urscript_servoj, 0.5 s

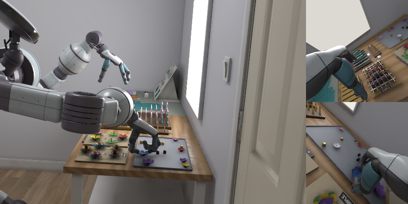R joints 125 30 -97 115 50 -71 75, 708 72 12, 0 0 -100, 95 32 0, 21, tips 24 28 133, 25 85 135, 9 54 91. L joints 23 67 58 117 79 -101 7, 501 623 242, 0 0 -100, -100 0 0, 119, tips 21 14 152, 30 -130 154, 6 -130 154. Torso joints 275. Camera 742 -1548 538, -1 98 -18, 100 2 7
servoj([2.1774, 0.5218, -1.6878, 2.0007, 0.8730, -1.2385, 1.3043]) # right
rq_move(210) # right
set_thumb([0.024, 0.028, 0.133]) # right
set_index([0.025, 0.085, 0.135]) # right
set_middle([0.009, 0.054, 0.091]) # right
servoj([0.3988, 1.1682, 1.0047, 2.0421, 1.3808, -1.7555, 0.1256]) # left
rq_move(0) # left
set_thumb([0.021, 0.014, 0.152]) # left
set_index([0.030, -0.130, 0.154]) # left
set_middle([0.006, -0.130, 0.154]) # left
set_torso([0.275])

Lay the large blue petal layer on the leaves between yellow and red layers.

servoj([2.2061, 0.5219, -1.6827, 2.0062, 0.9039, -1.2459, 1.3015]) # right
rq_move(217) # right
set_thumb([0.024, 0.030, 0.132]) # right
set_index([0.025, 0.083, 0.135]) # right
set_middle([0.009, 0.054, 0.086]) # right
servoj([0.3993, 1.1681, 1.0059, 2.0421, 1.3814, -1.7564, 0.1254]) # left
